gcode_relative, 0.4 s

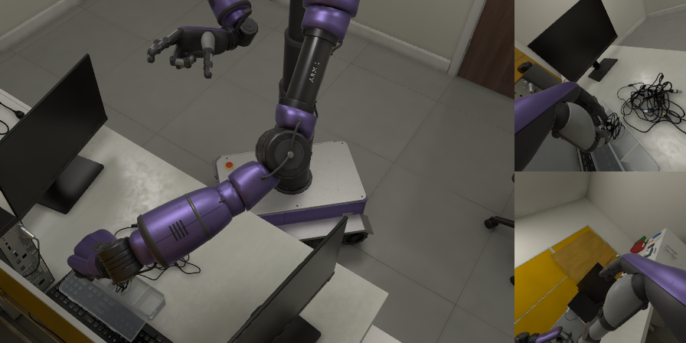R 455 61 1072, 43 90 0, 89 -42 17, 168, tips 26 -19 216, 41 182 219, 11 184 219, -17 71 115, -37 68 105. L 720 713 863, 0 0 -100, -58 82 0, 25, tips 26 -56 217, 42 -108 219, 11 -108 218, -17 -70 113, -37 -68 103. Camera 471 1529 2286, -12 -62 -78, -98 17 2

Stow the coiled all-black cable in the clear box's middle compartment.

T2 G91 G1 X3.6 Y4.9 Z30.2 A0.1 B0.1 C1.1 S31.4
T2 M100 (thumb) -0.4 4.8 1.1
T2 M100 (index) 0.2 -3.5 -0.3
T2 M100 (middle) 0.0 -2.8 0.9
T2 M100 (ring) -0.1 0.5 2.6
T2 M100 (little) -0.3 0.1 1.4
